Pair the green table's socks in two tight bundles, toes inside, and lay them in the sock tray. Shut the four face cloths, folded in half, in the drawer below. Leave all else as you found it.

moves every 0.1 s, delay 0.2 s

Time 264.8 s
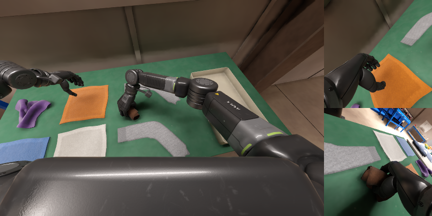C561 R456642322500600500434500425023t515527624i521565625m504565625r488561622l472563609e538582310 L392611340500600500489500401050t515486624i521421625m504421625r487420622l472418609e363549243 E500560

R501476499t500500501
R502471499e505485507
R504469500500502500500e507484508
R507470500500503500500m500500501e511485508
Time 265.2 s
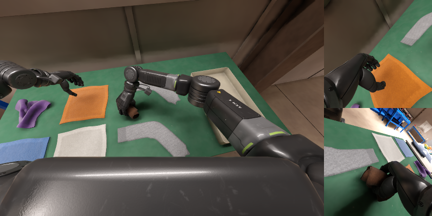C561 R456637322500600500434500425025t515526624i522566625m504565625r488561622l472563609e539580311 L392611340500600500489500401050t515486624i521421625m504421625r487420622l472418609e363549243 E500560

R513472501500504501500l501499500e517488508
R519474503500504501500r500499499e523488508
R526476504499504500500t500502499i499499500e528486508
R529478504499503500500r500498500e529485507
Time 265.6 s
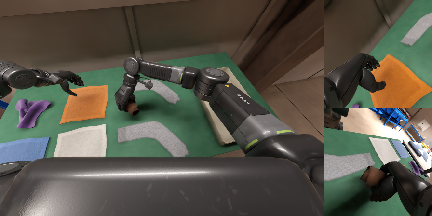C561 R459626322500600501431500427025t515526625i522566625m504566626r488561622l472562609e544574315 L392611340500600500489500401050t515486624i521421625m504421625r487420622l472418609e363549243 E500560

R527483503499503500500e527490504
R522488502500502500500m500499500r500499500
R513494501
hold
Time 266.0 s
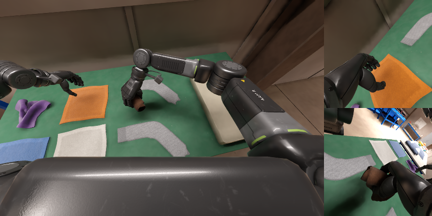C561 R468618324499600500428500430024t516526624i521565625m504565626r488560622l473562609e555569317 L392611340500600500489500401050t515486624i521421625m504421625r487420622l472418609e363549243 E500560

hold
hold
hold
hold
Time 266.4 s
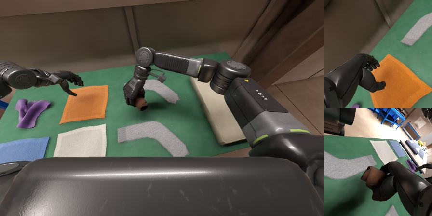C561 R470617324500600500428500431024t516526624i521565625m504565626r488560622l473562609e558569317 L392611340500600500489500401050t515486624i521421625m504421625r487420622l472418609e363549243 E500560

hold
hold
hold
hold
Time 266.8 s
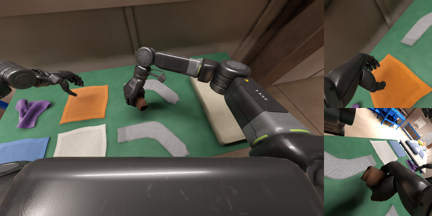C561 R470617324500600500428500431024t516526624i521565625m504565626r488560622l473562609e558569317 L392611340500600500489500401050t515486624i521421625m504421625r487420622l472418609e363549243 E500560

hold
R509497502500503500500
R518495505500507500500
R531492510500512500500
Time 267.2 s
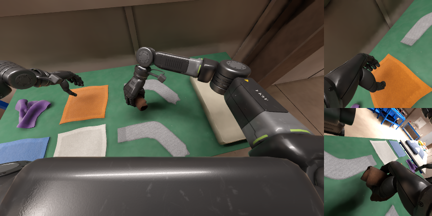C561 R470617324500600500428500431024t516526624i521565625m504565626r488560622l473562609e558569317 L392611340500600500489500401050t515486624i521421625m504421625r487420622l472418609e363549243 E500560

R538491512500514500500
R543490515500516500500
R543491516500516500500e544493492
R543491516500516500500e542492490
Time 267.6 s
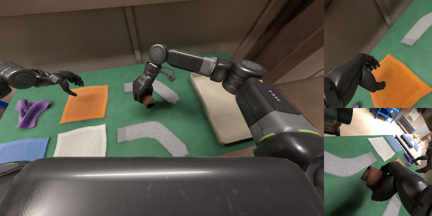C561 R482615328500600500418500442024t515526624i521565625m504565626r488560622l473562609e569568316 L392611340500600500489500401050t515486624i521421625m504421625r487420622l472418609e363549243 E500560

R542492516500516500500e540492488
R542493516500516500500e538494486 L500499499
R542494517500516500500e536495485
R542495517500516500500e533495484
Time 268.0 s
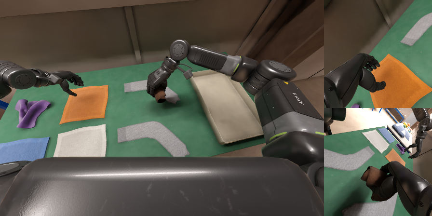C561 R498612334500600500408500461024t515526624i521565625m504565626r488560622l473562609e586566312 L391611340500600500489500401050t515486624i521421625m504421625r487420622l472418609e363549243 E500560

R542495518500516500500
R542496518499516500500
R542498519499516500500
R542499519500517500500
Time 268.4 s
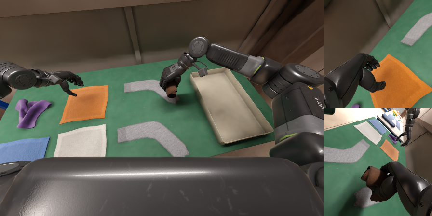C561 R513611341500600500402500481024t515526624i521565625m504565626r488560622l473562609e599564306 L391611340500600500489500401050t515486624i521421625m504421625r487420622l472418609e363549243 E500560

R543499521501517499500
R543499521500517499500
R544499523500517500500e519493485
R544500524500516500500
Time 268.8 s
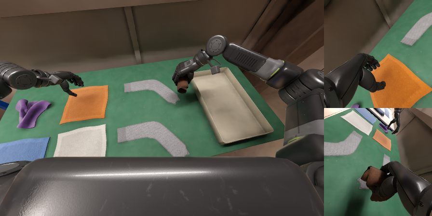C561 R529610349500600500400500503024t515526624i521565625m504565626r488560622l473562609e608564299 L391612340500600500489500401050t515486624i521421625m504421625r487420622l472418609e363549243 E500560

R545500525501516500500
R543501524500516500500
R543501525500517500500
R542501525500517500500
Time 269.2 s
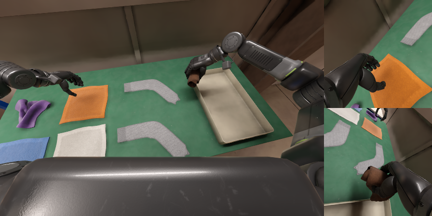C561 R545610358500600500403500525024t515526624i521565625m504565626r488560622l473562609e615561294 L391611340500600500489500401050t515486624i521421625m504421625r487420622l472418609e363548243 E500560

R540501524501517499500
R538503523501517499500
R535503522501517500500e503496498
R531503520500517500500
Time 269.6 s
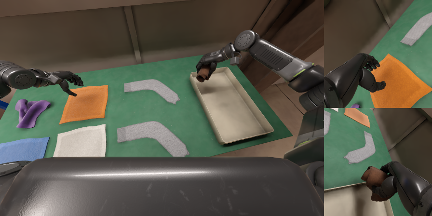C561 R561611367500600500411500546024t515526624i521565625m504565626r488560622l473562609e618561290 L391611340500600500489500401050t515486624i521421625m504421625r487420622l472418609e363548243 E500560

R529505518500517500500
R525516516500516500500
R522528515501515500500
R515532511501512499500
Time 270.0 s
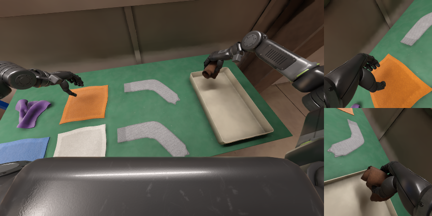C561 R572613375500600500423500564024t515526624i521565625m504565626r488560622l473562609e619560289 L391611340500600500489500401050t515486624i521421625m504421625r487420622l472418609e363548243 E500560

R511527507500510499500
R505515503
R502506501
R500500500501500500500
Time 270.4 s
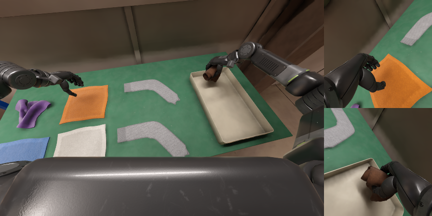C561 R578624379500600499434501575024t515526624i521565625m504565626r488560622l473562609e618564289 L391611340500600500489500401050t515486624i521421625m504421625r487420622l472418609e362548243 E500560

hold
hold
R501499499
hold
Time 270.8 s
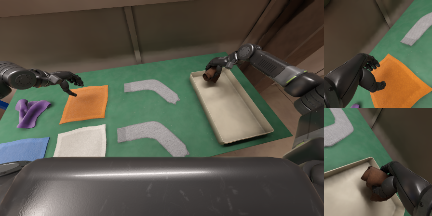C561 R578625379500600500435500576024t515526624i521565625m504565626r488560622l473562609e617565290 L391611340500600500489500401050t515486624i521421625m504421625r487420622l472418609e362548243 E500560

R502501498
R503503496
R505507494
R507510491
R509512490500500501500
R510512489
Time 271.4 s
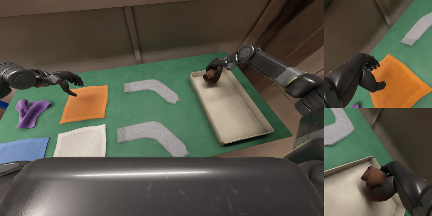C561 R579626378500600500435500576024t515526624i521565625m504565626r488560622l473562609e618566288 L391611340500600500489500401050t515486624i521421625m504421625r487420622l472418609e363548243 E500560

R510511489
R509510488
R510510488
R510510488
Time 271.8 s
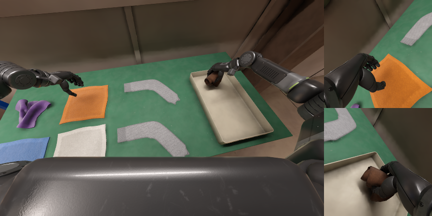C561 R582631375500600500435500576024t515526624i521565625m504565626r488560622l473562609e620567285 L391611340500600500489500401050t515486624i521421625m504421625r487420622l472418609e362548243 E500560

R511510488
R512509487
R512508487e507497490
R511507487
